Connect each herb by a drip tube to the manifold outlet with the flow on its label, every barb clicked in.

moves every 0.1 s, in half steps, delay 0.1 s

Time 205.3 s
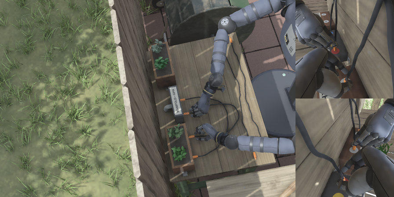C566 R492965424419558487516500401008t515530624i515563626m506543571r490540566l478539557e545923530 L497964391419557486517500401007t515469624i515437625m506457573r490460565l479461558e614917363

Rm500500502 Ll500500502
Rm500500502l501500501
Rt500505500i500495500m500501502 Lt500498500i500503500
Ri501494500 Lt500497500i501504500
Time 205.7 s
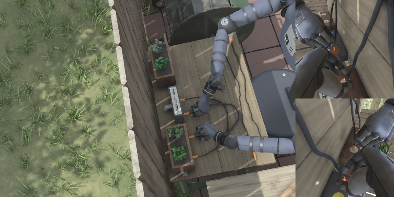C566 R492965424419557487516500401007t515530624i515563626m506543573r490540566l479539559e545923530 L497965391419558486516500401007t515469624i515437625m506457574r490460566l478461560e614917363

R500500498t500505500i501494500 L500498502i501504500
Rt500505500i501494500 Lt500497500i501504500
Rt500505500i501494500 Li500504500
Rt500505500i501494499 Lt500497500i500504500
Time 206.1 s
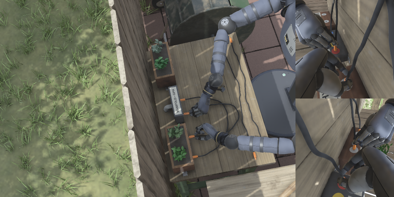C566 R492965424419557487516500401000t515536625i516555626m506544574r490540566l479539559e545923530 L497964391420558486516500401001t515466624i516443625m506457574r490460566l478461560e613916363

Rt500507499i501492498 Lt499497500i500504500
R496498502502498500500t500508499 L498498500498502500500t499497500i500505500
R494496499504496502500t500511497i501489497m500500499r500500499 L494498499496504502500t500496500
R486498501507496507500t501519493i503481493m500500497r500500497l500500498 L488498497492506503500t500495500i501506499
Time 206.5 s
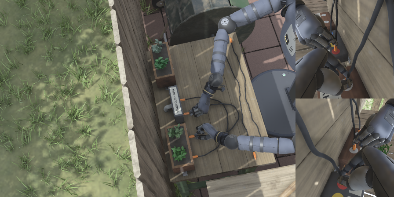C566 R492964424419557487517501401000t515538626i516554626m506544574r490540566l479539559e545923530 L497964391419558487515499401000t516465624i516446626m506457574r490460566l478461560e613916363

R480500502509494509500t502524490i504476490 L482500496488506505500t499498500
R474504504511492509500m500500497r500500497l501500497 L478500494488508505500t500491497i502511496m500500499r500500499l501500499
R465506505511492509500i504477490m500500497r500500497 L474502494486508505500t501483494i503518493m500500497r500500497l501500497
R461506505511492509500m500500497r500500497l501501498 L470502493487508507500t501477491i504522490
